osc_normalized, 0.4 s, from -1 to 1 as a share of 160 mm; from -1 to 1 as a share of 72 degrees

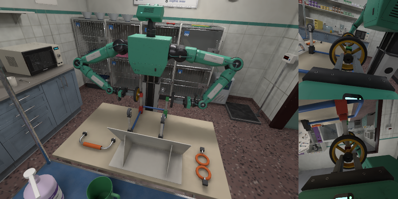R 237 -80 187, 0 100 1, -100 0 -4, 29. L 233 269 185, 1 -100 0, -100 -1 4, 29. Base. Camera 1204 250 761, -84 -17 -52, -23 97 5

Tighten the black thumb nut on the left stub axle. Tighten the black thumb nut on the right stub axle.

[0.000, 0.000, 0.000, 0.000, 0.000, 0.000, 1.00, 0.001, 0.000, 0.000, 0.002, -0.038, -0.006, 1.00, 0.000, 0.000, 0.000]
